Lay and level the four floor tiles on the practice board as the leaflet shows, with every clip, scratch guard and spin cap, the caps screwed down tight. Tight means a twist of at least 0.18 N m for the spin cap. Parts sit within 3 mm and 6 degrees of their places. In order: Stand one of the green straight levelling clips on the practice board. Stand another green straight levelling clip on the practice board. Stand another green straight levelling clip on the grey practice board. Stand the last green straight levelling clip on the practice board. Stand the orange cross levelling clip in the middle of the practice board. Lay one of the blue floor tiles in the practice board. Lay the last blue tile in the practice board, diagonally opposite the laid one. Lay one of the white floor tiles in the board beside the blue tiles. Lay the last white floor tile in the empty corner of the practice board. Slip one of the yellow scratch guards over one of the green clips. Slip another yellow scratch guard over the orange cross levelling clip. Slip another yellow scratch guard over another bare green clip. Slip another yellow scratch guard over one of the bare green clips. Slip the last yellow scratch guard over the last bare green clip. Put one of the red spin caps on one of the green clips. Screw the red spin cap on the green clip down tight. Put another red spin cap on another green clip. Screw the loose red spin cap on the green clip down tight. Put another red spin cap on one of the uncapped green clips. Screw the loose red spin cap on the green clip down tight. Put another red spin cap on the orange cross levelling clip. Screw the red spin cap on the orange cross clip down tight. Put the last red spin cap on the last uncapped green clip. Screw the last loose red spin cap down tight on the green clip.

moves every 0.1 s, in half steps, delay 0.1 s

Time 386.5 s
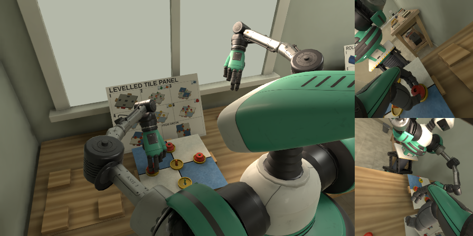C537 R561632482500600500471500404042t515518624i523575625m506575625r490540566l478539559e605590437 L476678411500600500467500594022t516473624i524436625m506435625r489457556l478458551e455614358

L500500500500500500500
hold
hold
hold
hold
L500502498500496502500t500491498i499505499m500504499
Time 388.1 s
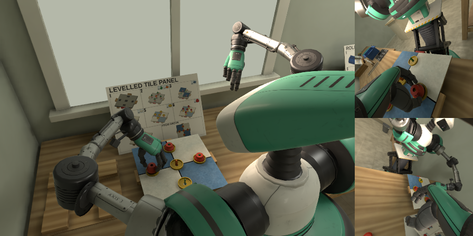C537 R561631482500600500471500404042t515518624i523575625m506575625r490540566l478539559e605590437 L475679411499600499400499506036t516479625i524428626m506427625r490459561l478460555e440614334

L500496500502390498500r500500502
L500496500505398497500l501500502
L500498500504406499500r500500502e492458437
L500498500502416498500r500500502l500500502
Re500498498 L502496500502426498500l500500502e507446477
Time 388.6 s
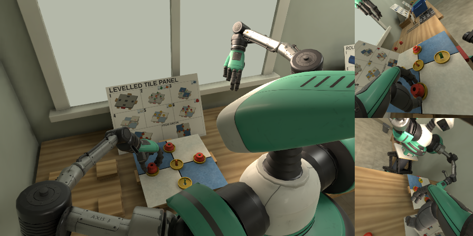C537 R561631482500600500471500404042t515518624i523575625m506575625r490540566l478539559e605590437 L475679411500600499435499424036t516479625i524428626m506427625r490459564l478460558e436606317

L502498498502432498500r500501501e507458487
L502498500502432500500e500490490
Re500500500 L502498500500428500500r500501501e495524493
L500500500500422500500e494546501
L498498502502414500500
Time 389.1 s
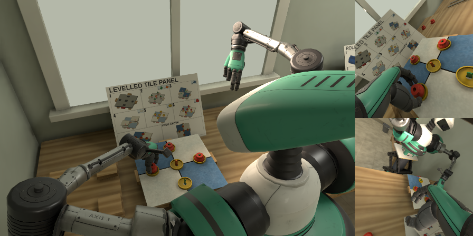C537 R561631482500600500471500404042t515518624i523575625m506575625r490540566l478539559e605590437 L476679411501600499493499400036t516479625i524428626m506427625r490460566l478460560e436606315

L498498502502402500500
L500496502502394500500
L502498502502390500500e526496597
L502500500500388500500
L500500500498388500500e544490605
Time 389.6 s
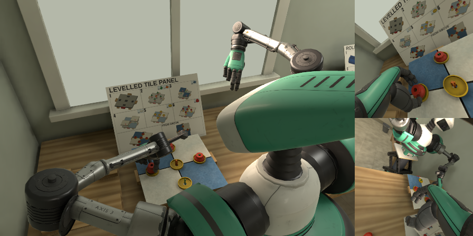C537 R561631482500600500471500404042t515518624i523575625m506575625r490540566l478539559e605590437 L475678411501600501575500434036t516479625i524428626m506427625r490460566l478460560e440608333

L500502498498388500500
L500498498498390500500e547506583
L503502496496390499500e556486578
L502500498496390499500e560456567
L502498498498408500500e553452549
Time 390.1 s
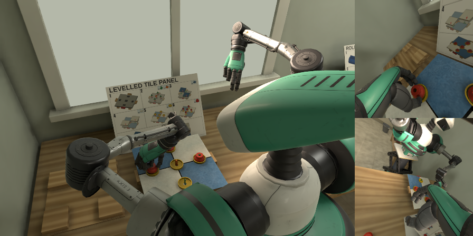C537 R561632482500600500471500404042t515518624i523575625m506575625r490540566l478539559e605590436 L475679411500600501596500527036t516479625i524428626m506427625r490460566l478460560e453604354

L502498498498450500500
hold
hold
hold
L500498500500500500500
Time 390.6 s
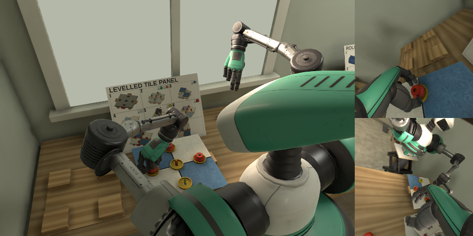C537 R561631482500600500471500404042t515518624i523575625m506575625r490540566l478539559e605590437 L475679411500600500583500556036t516479625i524428626m506427625r490460566l478460560e457601357

Lt499497500i500503500m500502500
L502498500500502500500t499495500i500506500m500505500
L502500498500504500500t500495500i500506500
L500500498500506500500t500495500i500506500m500505500
L500500498500506500500t500495500i500506500m500505500
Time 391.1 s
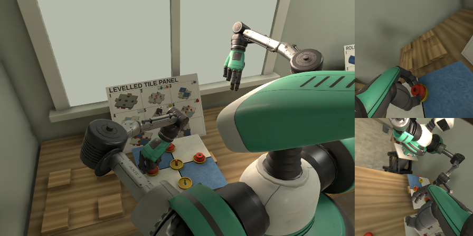C537 R561632482500600500471500404042t515518624i523575625m506575625r490540566l478539559e605590437 L475679411500600500584500554026t515474625i524434626m506432625r490460566l478460560e457601357

L500500498500508500500t500501500i500501500
L500500500500514500500t500497499i499503499m500501500
L500500500500546500500t501489497i499505498m500503498r500500498l501500499
L500500500500586500500t501482495i499508497m500505497r500500497l501500497e479470463
L500498500500608500500t501481494i499509497m500507497
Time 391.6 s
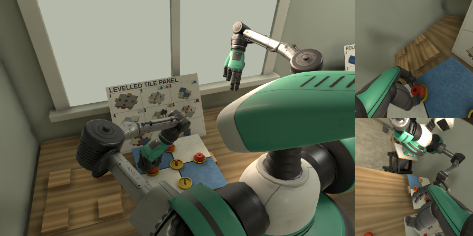C537 R561632483500600500471500404042t515518624i523575625m506575625r490540566l478539559e605590437 L475679411500600500598500522023t516473624i524436625m506434625r490460564l479460558e454598353

L500498498500612502500t501482495m500508497r500500497l501500497
L500498498500612502500r500500497e456482422
L500498500500612500500l501500498e458482412
L500498500500612500500r500500497l500500498
L502498498500612500500e452526395
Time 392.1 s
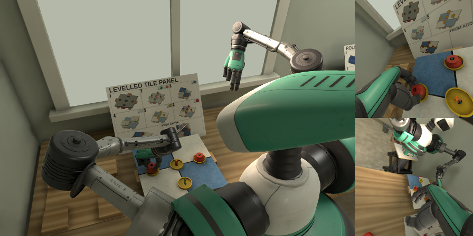C537 R561631482500600500471500404042t515518624i523575625m506575625r490540566l478539559e605590437 L475679411500600500570500428022t516472624i524436625m507434625r490460560l479460555e444594333

L500500498500608500500t500483495r500499497l500500498
L498502498500604500500
L500500498500592498500r500499498l500499498
L500500498500576498500
L498500498500566498500
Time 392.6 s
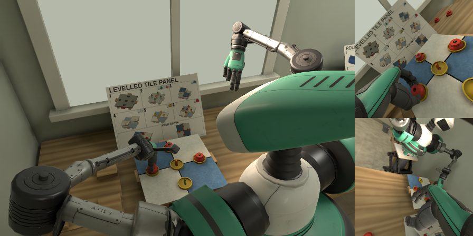C537 R561632483500600500471500404042t515518624i523575625m506575625r490540566l478539559e605590437 L476679411500600500490500401022t515472624i524436625m507433625r490459557l478459552e438598317

L498500500498564500500r500499499l500499499e491528492
L498500500498564500500
L498502498498568498500
L498502498498572498500m499509497r500498499
L498502498498584500500
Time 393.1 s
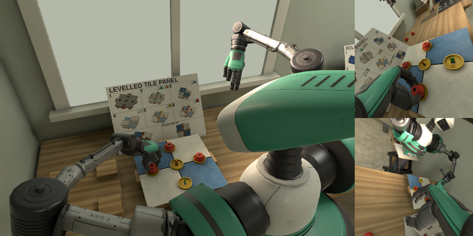C537 R561632482500600500471500404042t515518624i523575625m506575625r490540566l478539559e605590437 L476679411500600500434500424022t515472624i524436625m506433625r490458556l478459551e436607317

L500502498498594500500
L500502500496604499500e515530576
L500502500496610499500
L500502498498612502500e535512601
L500502498498612502500
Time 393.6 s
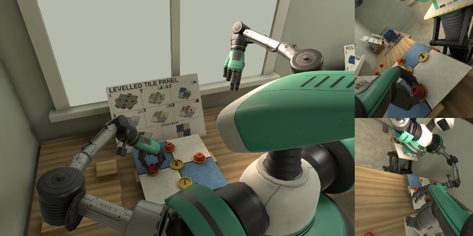C537 R561632482500600500471500404042t515518624i523575625m506575625r490540566l478539559e605590437 L476679411500600501400500508022t515472624i524436625m506434625r490457556l478458551e441614336

L500502498498614502500e551502594
L500502498497614504500
L500502498497614504500e554494576
L500502498497610504500
L500500500497576504500
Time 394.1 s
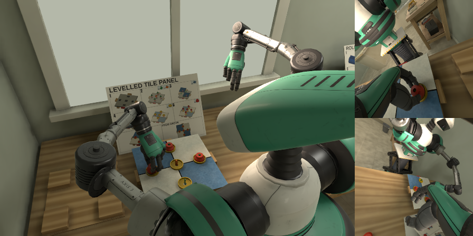C537 R561632482500600500471500404042t515518624i523575625m506575625r490540566l478539559e605590437 L476679411501600501454500589022t515473624i524437625m506434624r490457556l478458551e453614356

L502500500497532504500
hold
hold
L500500498500496500500t501485496i499507498m500506498
L500500500500490500500t500494499i499503500m500503500
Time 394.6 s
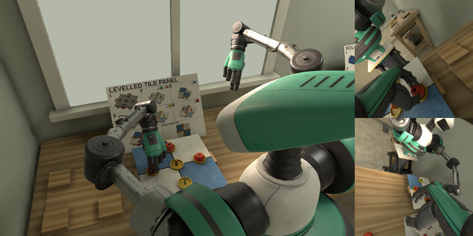C537 R561632482500600500471500404042t515518624i523575625m506575625r490540566l478539559e605590437 L476679411500600499466501594022t515473624i524437625m506434624r490457556l478458551e455614358

L500500500500478500500t500501500i500499500m500499500
L500500500502462500500i500499500m500499500e487498485
L500500500502434500500t501501500i500498500m500498500
L500500500502408500500t501502500i500497500m500497500
L498500498500392498500t501504500i500495500m500495500e452500435
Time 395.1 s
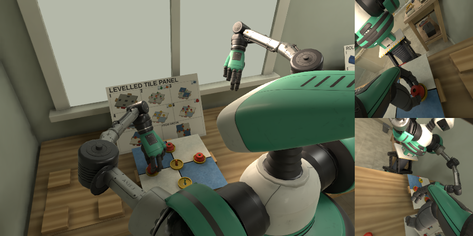C537 R561632483500600500471500404042t515518624i523575625m506575625r490540566l478539559e605590437 L476679411499600500427500569028t515476624i524434625m506432625r490457556l478458551e450615351

L498498500500388498500t501504500i500493500m500497500r500501502l500501501
L498498500502390498500t500502500i500495500m500498501r500502506l501502505
L500498500502390498500r500502505l500501504e456492402
L500498500502388498500m500499500r500502507l500501503
L500498500502390498500l501502503e475474411
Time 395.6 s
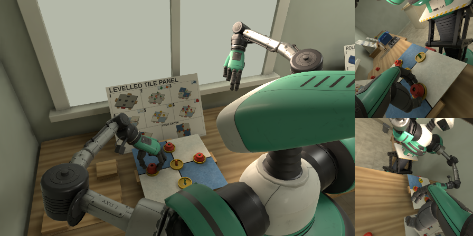C537 R561632482500600500471500404042t515518624i523575625m506575625r490540566l478539559e605590437 L476679411499600499403499476036t515479624i524428625m506428625r490459562l478460555e438613329

L500498498502398498500r500500504l501501503
L500496500504408499500e493458442
L500496500504416501500
L500496500502426500500l500500501
L502498498502434498500l500500501
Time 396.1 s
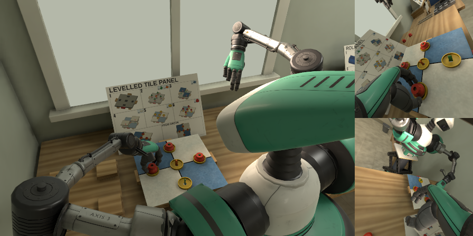C537 R561631482500600500471500404042t515518624i523575625m506575625r490540566l478539559e605590437 L475679411500600499451499413036t515479624i524428625m506428625r490459566l479461558e437602316

L502500498500436498500l500500501e500492490
L502500498500432498500e491532492
Re500500500 L500500502500426500500e490546500
L498498502502418500500e495542515
L498496502502406500500
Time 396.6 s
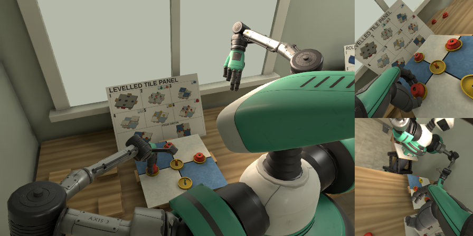C537 R561631482500600500471500404042t515518624i523575625m506575625r490540566l478539559e605590437 L476679411501600499513499401036t515479624i524428625m506428625r490459566l479461559e436608316

L500498502502394500500
L502498502502390500500
L502500502500388500500e534500607
L500500500498388500500e542490606
L500500498498390500500
